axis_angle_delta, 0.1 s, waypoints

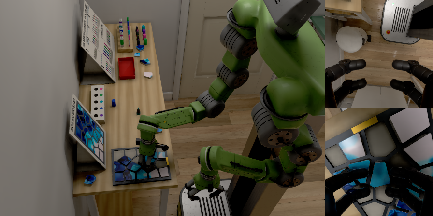R 429 -49 16, 0 0 -100, 35 94 0, 33, tips 18 -23 130, 18 26 131, -18 18 129, -18 -23 130. L 235 193 126, 0 0 -100, -99 -11 0, 40, tips 19 28 131, 18 -28 130, -18 -28 131, -18 28 130. Base. Camera 501 768 1302, -10 -65 -75, -99 10 4

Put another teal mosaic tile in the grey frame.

right position: 0.0 0.0 1.0; rotation: -0.49 0.13 0.86 0.9; gripper: 3.1; thumb: 0.0 -0.2 0.2; index: 0.0 -0.4 0.0; middle: 0.0 0.4 0.1; ring: 0.0 0.0 0.1
left position: 0.0 -0.1 0.0; rotation: -0.36 -0.92 0.14 0.2; gripper: 4.1; thumb: 0.0 0.1 -0.1; index: 0.0 0.0 0.0; middle: 0.0 0.0 0.0; ring: 0.0 0.0 0.0
base: 0.0 0.1 0.0
